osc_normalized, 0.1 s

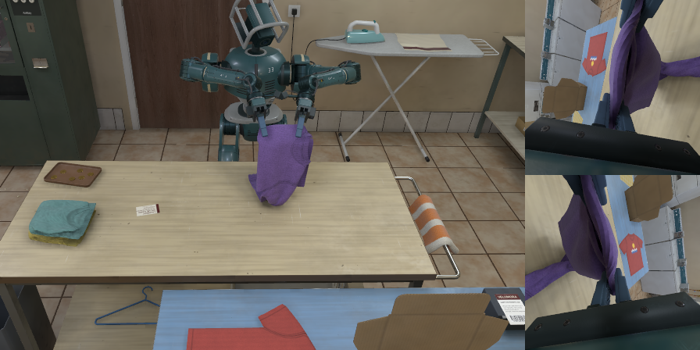R 657 18 1151, 76 21 -62, 63 1 78, 9. L 659 141 1150, 76 -21 -62, -63 0 -77, 10. Base. Camera 2125 -69 2050, -80 5 -59, 4 100 3

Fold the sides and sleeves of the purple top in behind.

[-0.101, -0.023, 0.021, -0.004, 0.045, 0.001, 0.87, -0.101, -0.023, 0.022, -0.003, 0.046, 0.001, 0.87, 0.000, 0.000, 0.000]
